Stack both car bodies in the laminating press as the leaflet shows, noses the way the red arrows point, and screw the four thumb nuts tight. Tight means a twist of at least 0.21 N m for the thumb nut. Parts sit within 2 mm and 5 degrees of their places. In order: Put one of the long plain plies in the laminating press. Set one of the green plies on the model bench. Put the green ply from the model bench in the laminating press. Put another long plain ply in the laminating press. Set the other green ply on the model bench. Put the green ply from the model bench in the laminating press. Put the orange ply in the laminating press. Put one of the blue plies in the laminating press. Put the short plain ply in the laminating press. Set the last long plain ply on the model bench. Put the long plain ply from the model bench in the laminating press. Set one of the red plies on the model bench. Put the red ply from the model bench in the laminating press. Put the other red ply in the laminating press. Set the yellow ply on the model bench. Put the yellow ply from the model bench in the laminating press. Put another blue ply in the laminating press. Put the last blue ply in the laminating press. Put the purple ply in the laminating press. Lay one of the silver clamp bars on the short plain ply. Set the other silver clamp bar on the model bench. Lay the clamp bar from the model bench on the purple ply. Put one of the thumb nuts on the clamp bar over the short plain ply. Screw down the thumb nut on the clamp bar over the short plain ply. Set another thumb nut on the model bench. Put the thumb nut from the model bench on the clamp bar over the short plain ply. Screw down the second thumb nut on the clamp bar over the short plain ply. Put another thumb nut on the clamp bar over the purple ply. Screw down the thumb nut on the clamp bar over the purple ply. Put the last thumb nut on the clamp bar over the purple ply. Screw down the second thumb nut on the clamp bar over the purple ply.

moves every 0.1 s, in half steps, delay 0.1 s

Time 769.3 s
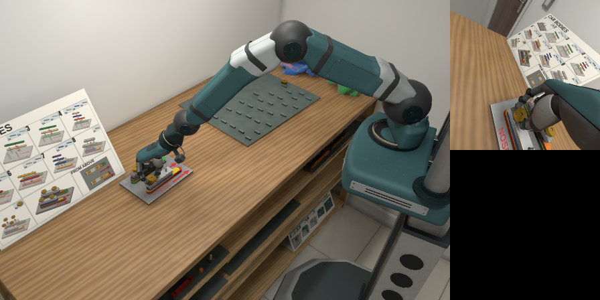C540 R450716472500600500400500507003t502534625i529560626m507544570e542601469

Ri494489496
Rt511509499
Rt512509498
Ri494489495
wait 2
Ri496489496
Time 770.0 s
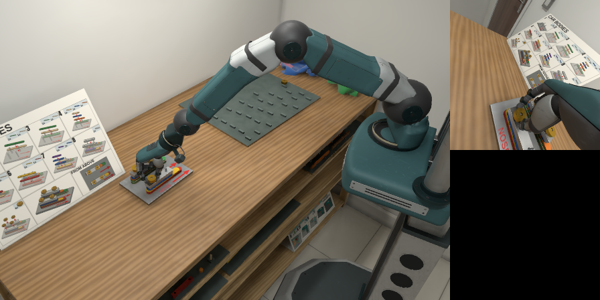C540 R450716472500600500400500507004t503533624i525561625m507544570e542601469

Rt501498500i502502500
Rt499496500i503504500
Ri504503499
Rt498499500i503500499
Rt497501500i503498500
Rt496503500i503498500
